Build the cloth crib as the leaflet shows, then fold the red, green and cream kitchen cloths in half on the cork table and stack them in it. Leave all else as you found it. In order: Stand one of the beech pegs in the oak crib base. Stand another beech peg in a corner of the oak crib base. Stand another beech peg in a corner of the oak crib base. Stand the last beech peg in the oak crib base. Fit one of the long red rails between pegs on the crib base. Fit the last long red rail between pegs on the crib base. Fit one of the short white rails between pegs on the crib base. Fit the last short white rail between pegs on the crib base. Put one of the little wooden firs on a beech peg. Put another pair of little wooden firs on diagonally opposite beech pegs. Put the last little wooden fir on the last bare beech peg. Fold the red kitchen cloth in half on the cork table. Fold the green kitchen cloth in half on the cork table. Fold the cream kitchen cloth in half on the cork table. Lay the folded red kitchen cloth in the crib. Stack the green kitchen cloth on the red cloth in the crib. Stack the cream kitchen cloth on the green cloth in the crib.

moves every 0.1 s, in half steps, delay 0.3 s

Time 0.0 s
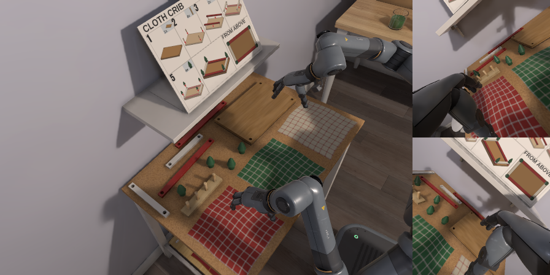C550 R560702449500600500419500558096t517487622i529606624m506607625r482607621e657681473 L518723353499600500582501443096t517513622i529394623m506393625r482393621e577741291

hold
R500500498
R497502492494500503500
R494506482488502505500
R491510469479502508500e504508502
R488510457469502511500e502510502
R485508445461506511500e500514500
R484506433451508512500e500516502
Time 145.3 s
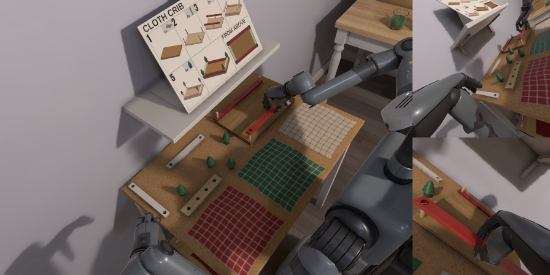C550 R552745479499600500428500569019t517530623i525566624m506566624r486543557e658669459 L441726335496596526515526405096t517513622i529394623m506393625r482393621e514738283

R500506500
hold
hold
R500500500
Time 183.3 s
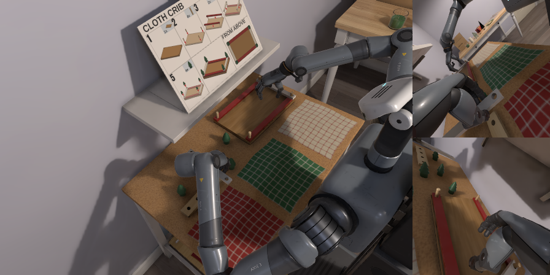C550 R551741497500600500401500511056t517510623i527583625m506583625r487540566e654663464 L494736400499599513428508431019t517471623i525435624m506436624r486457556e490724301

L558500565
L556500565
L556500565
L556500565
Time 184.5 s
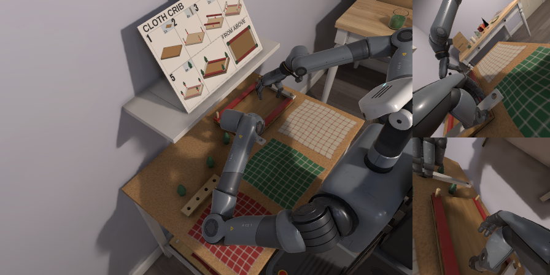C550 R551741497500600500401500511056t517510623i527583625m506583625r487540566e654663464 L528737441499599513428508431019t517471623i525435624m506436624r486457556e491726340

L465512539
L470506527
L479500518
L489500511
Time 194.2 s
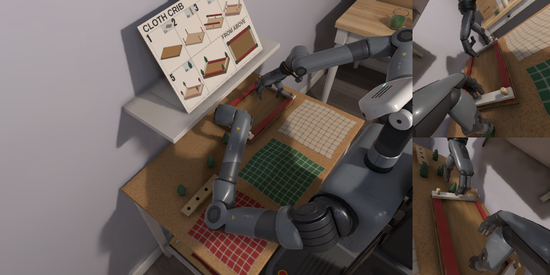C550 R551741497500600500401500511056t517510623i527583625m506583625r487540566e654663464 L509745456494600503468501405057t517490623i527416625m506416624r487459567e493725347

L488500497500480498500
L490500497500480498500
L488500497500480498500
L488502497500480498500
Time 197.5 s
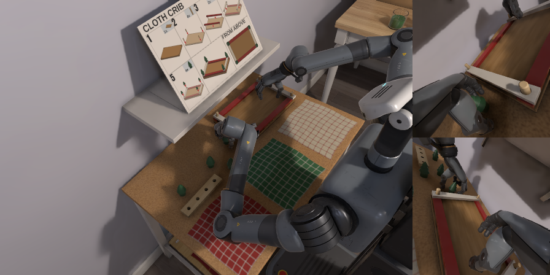C550 R551741497500600500401500511056t517510623i527583625m506583625r487540566e654663464 L500758452500600499537499407057t517490623i527416625m506416624r487459567e499734343

L500500500t500487500i499511500m500511500
Lt500487500i499512500m500512500
Lt500489500i499512500m500512500
Lt500491500i499511500m500512500
Lt500492500i500505500m500505500
Lt500498500i500504500m500505500
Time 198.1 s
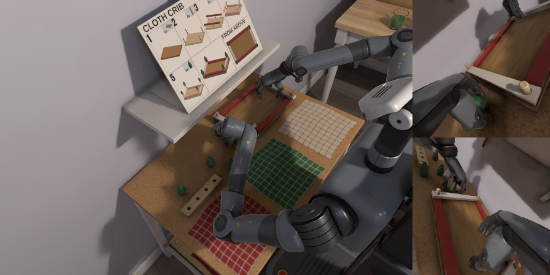C550 R551741497500600500401500511056t517510623i527583625m506583625r487540566e654663464 L500758453500600499537499407034t517478623i526428625m506427625r487459567e499734343

Li500502499m500502499
Lt501493498i500506499m500506498r500500498
Lt502484495i499507497m500508496r500500497
Lt501486496i500506498m500507497
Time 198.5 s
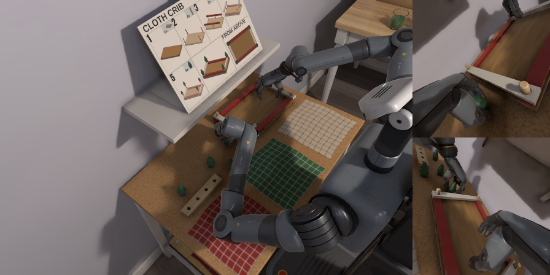C550 R551741497500600500401500511056t517510623i527583625m506583625r487540566e654663464 L500758453500600499537499407022t517473624i525435625m506435625r487459567e499734343

Lt501489497m500507498r500500497
Lr500500497
Lr500500497
Lr500500497
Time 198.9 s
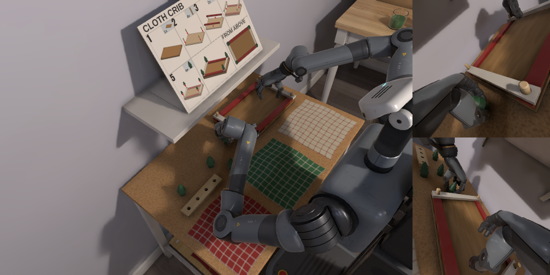C550 R551741497500600500401500511056t517510623i527583625m506583625r487540566e654663464 L500758453500600499537499407019t517471623i525437624m506436624r487459564e499734343

hold
Lr500499497
hold
hold
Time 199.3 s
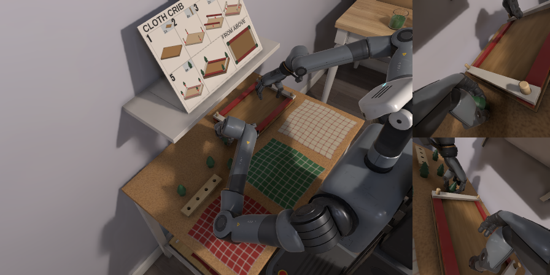C550 R551741497500600500401500511056t517510623i527583625m506583625r487540566e654663464 L500758453500600499537499407019t517472623i525437624m506436625r487459560e499734343

Lt500489497r500499498
hold
hold
L500490500502500500500
L500480500504502502500
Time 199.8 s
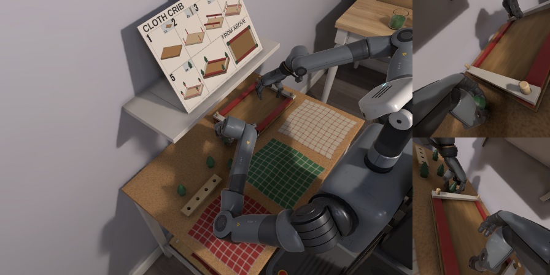C550 R551741497500600500401500511056t517510623i527583625m506583625r487540566e654663464 L500758453500600499537499407019t517472623i525437624m506436625r487458557e499734343

L500468498506504503500
L500460500508506503500
L499456508508508503500
L496458518508512501500
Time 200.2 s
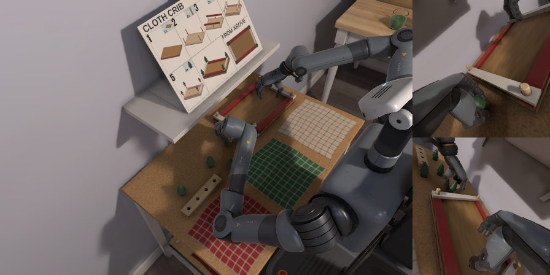C550 R551741497500600500401500511056t517510623i527583625m506583625r487540566e654663464 L500756453500600500537500407019t517472623i525437624m506436625r486458556e498734343

L491468531506514501500
L487476541504516502500
L488480549504518500500
L486482549504518500500t501488497i500506499m500508497
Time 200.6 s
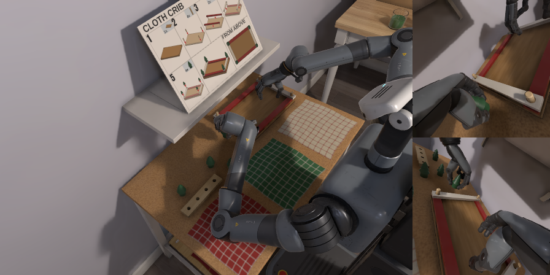C550 R551741497500600500401500511056t517510623i527583625m506583625r487540566e654663464 L499747455498600506531507405019t517472623i525437624m506436625r486458556e497732344

L484484550502516500500t501486496i499507499m500509496
L484488552502512500500t502484496m500510496
L485492554502506502500t502483495i499508498
L487496553
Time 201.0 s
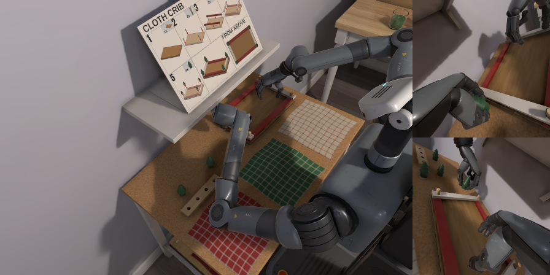C550 R551741497500600500401500511056t517510623i527583625m506583625r487540566e654663464 L496743466499600509517509402019t517472623i525437624m506436625r486458556e496725353

L488498545t501484495
L491500535502500500500
L494500523
L495500514t501488497i500505498m500508497r500499500
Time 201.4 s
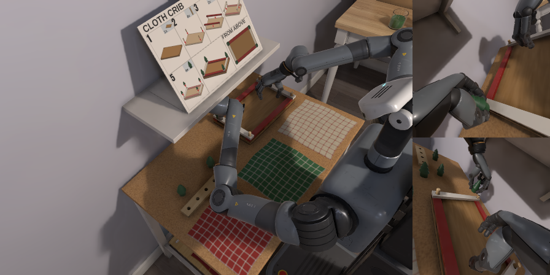C550 R551741497500600500401500511056t517510623i527583625m506583625r487540566e654663464 L493741477499600509512509401018t517472623i525437625m506436625r486458556e499719363

L497498508t501490498i500504499m500507498
L499500506
Lm500507497
hold
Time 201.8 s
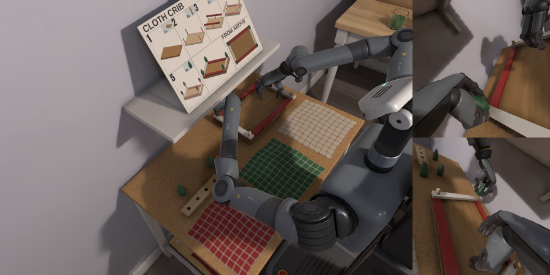C550 R551741497500600500401500511056t517510623i527583625m506583625r487540566e654663464 L492741482499600510512510401019t517472623i525437624m506436625r486457556e500717366

hold
L500500500
L498500502t501491498i500504499m500506498
L498500504498500500500
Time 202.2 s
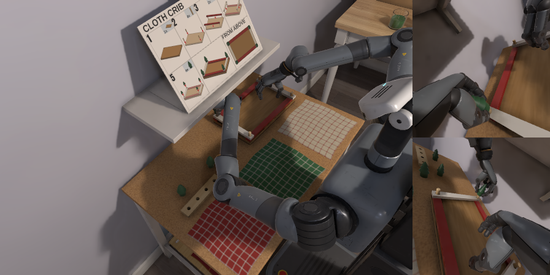C550 R551741497500600500401500511056t517510623i527583625m506583625r487540566e654663464 L492741483499599510512510401019t517472623i525437625m506436625r486457556e501716366

L501502506
L502504504498500500500
L500504502498500500500
L498504502498500500500
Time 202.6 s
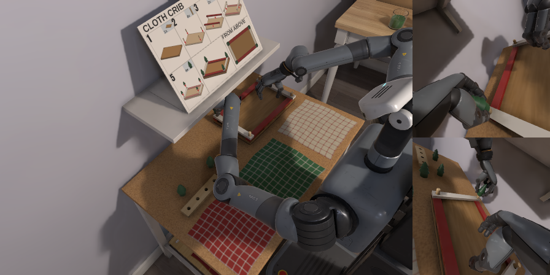C550 R551741497500600500401500511056t517510623i527583625m506583625r487540566e654663464 L491741483499600509512509401019t517472623i525437625m506436625r486457556e501716367

L500508500498500500500
L500508500498500500500
L500508500498500500500
L500506500498500500500
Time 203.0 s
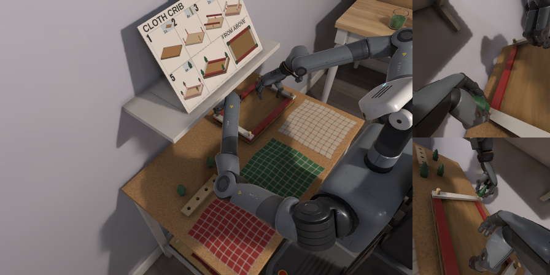C550 R551741497500600500401500511056t517510623i527583625m506583625r487540566e654663464 L492742484499600508512508401019t517472623i525437625m506436625r486457556e502715368

hold
L500502500
hold
hold
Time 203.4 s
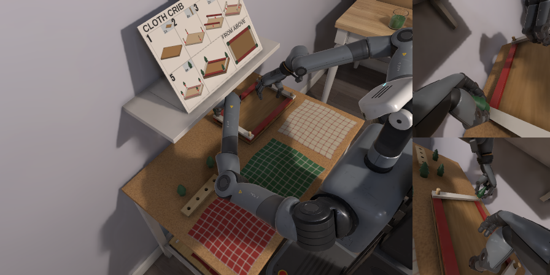C550 R551741497500600500401500511056t517510623i527583625m506583625r487540566e654663464 L491744484499600506512506401019t517472623i525437625m506436625r486457556e502715369

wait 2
L502502500
L502504500
L500506500
L500508500
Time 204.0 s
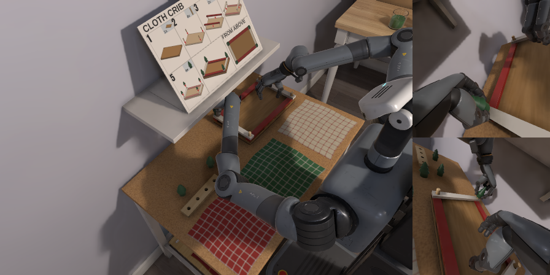C550 R551741497500600500401500511056t517510623i527583625m506583625r487540566e654663464 L491744484499600506512506401019t517472623i525437625m506436625r486457556e502715369

L500510500
L500510500
L500508500
L500506498
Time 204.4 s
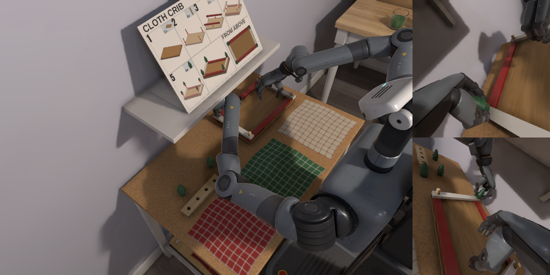C550 R551741497500600500401500511056t517510623i527583625m506583625r487540566e654663464 L492746484499600506512506401019t517472623i525437625m506436625r486457556e503716369

L500504498
Lt500490498
Lt500489497i500505499m500507497
L498504500t501487496i500506498m500508496
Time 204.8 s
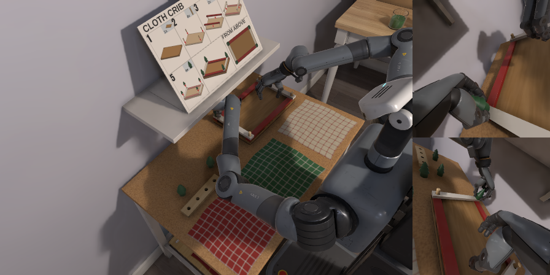C550 R551741497500600500401500511056t517510623i527583625m506583625r487540566e654663464 L492747484499600506512507401019t517472623i525437625m506436625r486457556e503716369

hold
Lt501486496
L500504500t501484496i500507498m500509497
Lt501483495
Lt501487497i500505499m500507498
R500500500 Lt500496499i500502500m500503499
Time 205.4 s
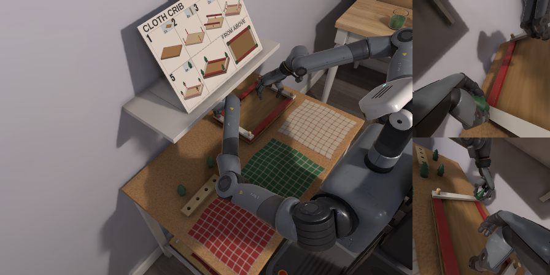C550 R551741497500600500401500511056t517510623i527583625m506583625r487540566e654663464 L492747484499600506512506401019t517472623i525438624m506436624r486457556e503716369

L498502500t500501500i500499500m500500499
L498500500t500502500i500499500m500499500
Lt500502500i500498500m500498500
Lt500502500i500498500m500498500
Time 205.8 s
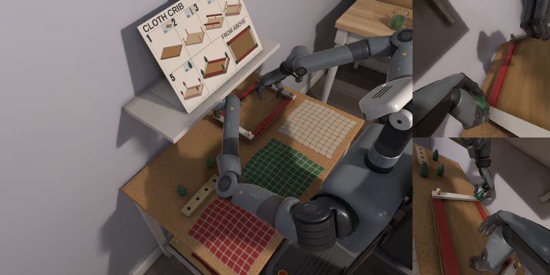C550 R551741497500600500401500511056t517510623i527583625m506583625r487540566e654663464 L492747484499600506512507401020t516472623i525437625m506436625r486457556e503717369

L500500498t500506500i501493500m500493500r500501502
Lt500514500i501487500m500489500r500502505
Lt500521500i502483500m500485500r500503506
Lt500518500m500488500r500502507
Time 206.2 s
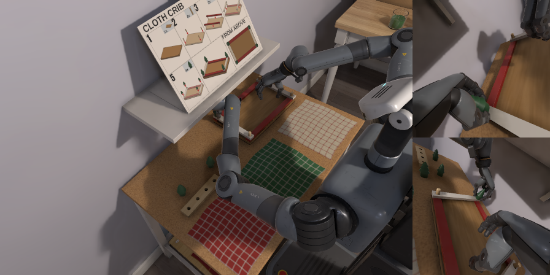C550 R551741497500600500401500511056t517510623i527583625m506583625r487540566e654663464 L492747484499600506512506401026t517475623i525433625m506432625r486457557e503716369

Lt500506500r500501505
Lt500498501r500500504
R500500498 L500498500
R495500492500502500500 L500496500500496500500t500497500
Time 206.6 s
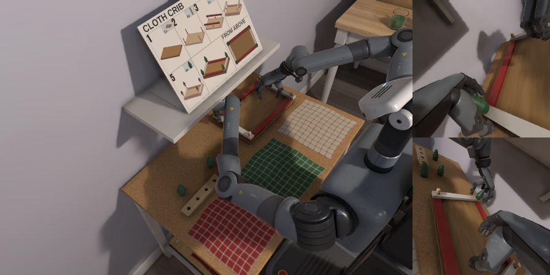C550 R551741497500600500401500511056t517510623i527583625m506583625r487540566e654663464 L492748484499600506512506401061t517495623i527417625m506417625r487460564e503717369

R490500483500504500500 L500494500500490500500
R484498473500506500500 L500492500502486500500
R479498464500506500500e490492501 L500490500502482500500e498498498
R474500458500508500500 L500486500504478500500
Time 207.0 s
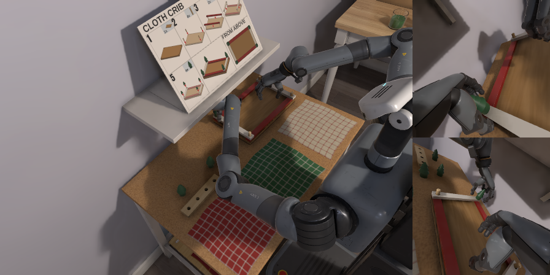C550 R551741496500600500401500512056t517510623i527583625m506583625r487540566e654663464 L491747484498600506514506401058t517491624i527417625m506416625r487460566e503717369

R472500454500510500500 L496484498504476502500
R472500452500510500500 L487490487502474502500
R472500454500510500500 L478494474504474502500
R472500454500510500500 L467498461504474502500
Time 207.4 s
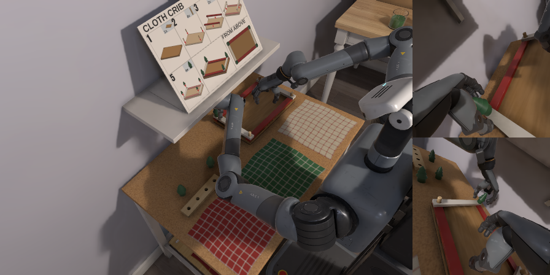C550 R546741488500600500402500518056t517510623i527583625m506583625r487540566e652662464 L491745484498600508528508405058t517490623i527417625m506416625r487460567e503717368

R470500452500510500500 L462500451504478502500
R470498452500508500500 L471500442502486502500
R472498452500510500500 L484500435
R472500452500510502500 L494498432500500500500
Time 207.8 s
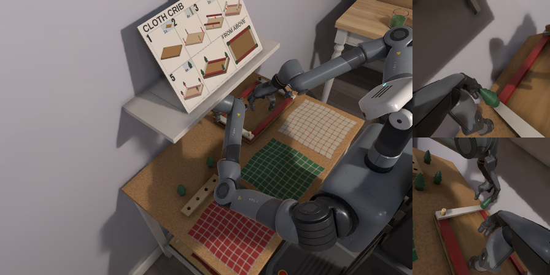C550 R540741478501600500403500525056t517510623i527583625m506583625r487540566e649663466 L486743478495599510546512412058t517490623i527417625m506416625r487460567e501720364

R472500454500510502500e464498507 L500498430500504500500
R472500454500510500500 L500498428500506500500
R470498452500510500500 L500498426500506500500
R472500452498510500500 L502498426500506500500
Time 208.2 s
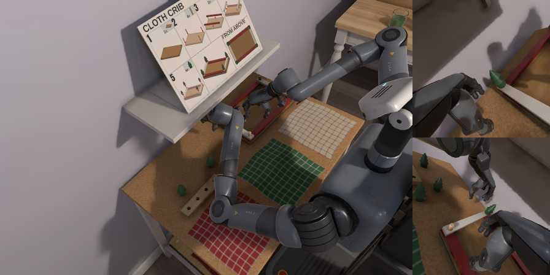C550 R533740468500600500405500532056t517510623i527583625m506583625r487540566e643664468 L482743464493599512549513414058t517490623i527417625m506416625r487460567e497726352

R472500454500508500500 L500496428500506500500e486508431
R472500454500508500500 L496494430496508498500
R472498452500510500500 L488490431494512497500
R472500452500510500500 L486488431494514497500
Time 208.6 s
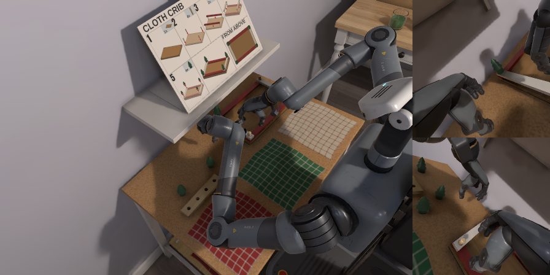C550 R527740458500600500408500539056t517510623i527583625m506583625r487540566e635663469 L482742448493599513546515412058t517490623i527417625m506416625r487460567e494731338

R470500452500510500500 L484488431494514497500
R472500454500510500500e448496496 L476490434494514497500
R472498454500510500500 L469492438494514497500
R472498454500510500500 L463496441494514499500
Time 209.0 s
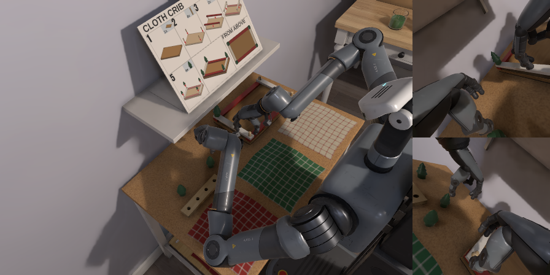C550 R520740447500600500411500546056t517510623i527583625m506583625r487540566e622665470 L480740432496599510538511408058t517490623i527416625m506416625r487460567e491730320

R470500454500510500500 L459498441496514498500
R470500454500510500500 L457500441496514498500
R472500452500508500500 L457500441496514498500
R472498452500508500500e446492481 L457500441496516498500
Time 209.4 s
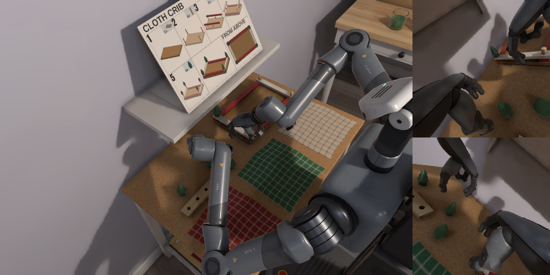C550 R514740437500600500415500553056t517510623i527583625m506583625r487540566e610664469 L472739418498600507528507404058t517490623i527416625m506416625r487460567e490726309

R472500454500510500500e444494477 L457498443494516499500
R474504458500510500500 L457498441494514499500
R477510462500508500500 L459500443496514498500
R482524473500508500500 L462508449496514500500
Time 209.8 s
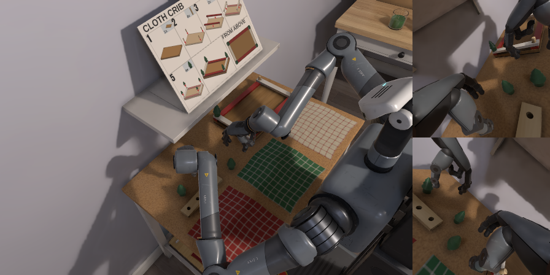C550 R508740428500600499418500558056t517510623i527583625m506583625r487540566e601664466 L464739407499600504518504402058t517490623i527416625m506416625r487460567e490723301

R488538483500506500500 L468520457496512500500
R493548491500504498500 L478540472496508498500
R496552494498504498500 L489558487496506498500
R496546496498504500500e481520492 L496558494498506500500
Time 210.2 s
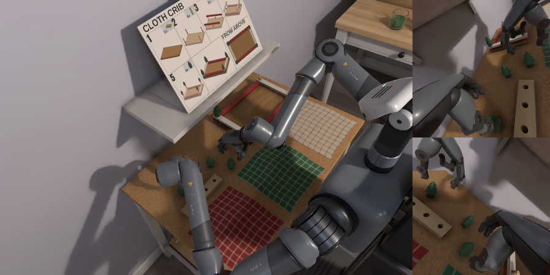C550 R503745421500600500423501563056t517510623i527583625m506583625r487540566e590668461 L455741395500600501507501400058t517490623i527416625m506416625r487460567e491720293

R498536498500504500500e485516493 L498546496498504500500
R498524496500502500500e490516497 L498532496
R500516498e496512500 L498522498500502500500
R500508500e496502496 L500512500
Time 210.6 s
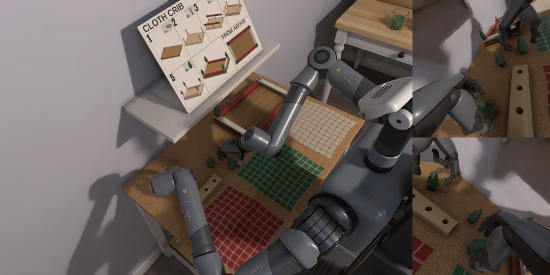C550 R502754420501600499424502565056t517510623i527583625m506583625r487540566e586672460 L453751393500600499503499400058t517490623i527416625m506416625r487460567e493722292

R500506500e498502498 L502508500
R500502498
R500500498500502500500
R502500500
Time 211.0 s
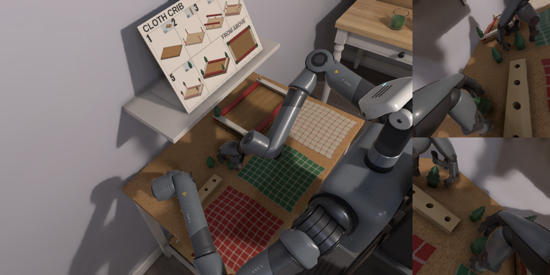C550 R502757420501600499425502566056t517510623i527583625m506583625r487540566e585674460 L452756392500600499502499400058t517490623i527416625m506416625r487460567e494723292

hold
hold
R500500500
L500500500
R502504500 L500506502
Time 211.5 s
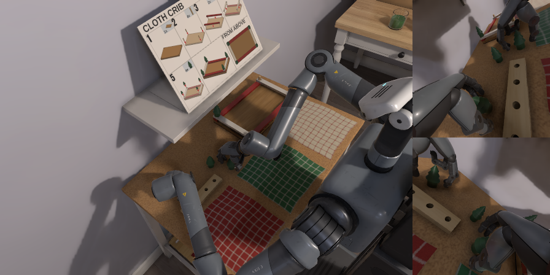C550 R502757420501600499425502567056t517510623i527583625m506583625r487540566e585674460 L452756392500600499502499400058t517490623i527416625m506416625r487460567e494723292

R502508500 L502512502
R502510500 L504514502
R502506500 L502510502
R502504498 L500506502
L500502500
hold
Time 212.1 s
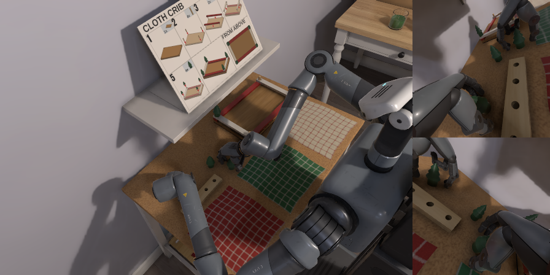C550 R502758420502600499425502567056t517510623i527583625m506583625r487540566e584675460 L453758393500600499502499400058t517490623i527416625m506416625r487460567e494724292

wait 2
R502500502t500507500i499494500m500494500 Lt500494500i499505500m500506500
Rt500512500i499489500m500489500 Lt500489500i499511500m500511500
R502500502t500513500i499488500m500488500 Lt500488500i499512500m500512500
Rt500511500i499488500m500487500 Lt500489500i499512500m500512500
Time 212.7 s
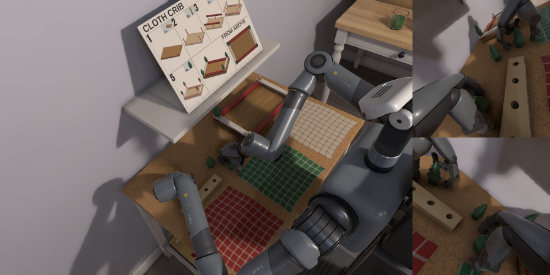C550 R503759419501600499425502566056t517510623i527582625m506583625r487540566e584675460 L453759393500600499502499400058t517490623i527417625m506416625r487460567e494724292

R502500500t500509500m500489500 Lt500491500i499511500m500512500
Rt500508500i499494500m500494500 Lt500491500i499506500m500505500
Rt500502500i500496500m500497500 Lt500497500i500505500m500505500
Rt500503499i500496499m500497498 Li500503499m500502499
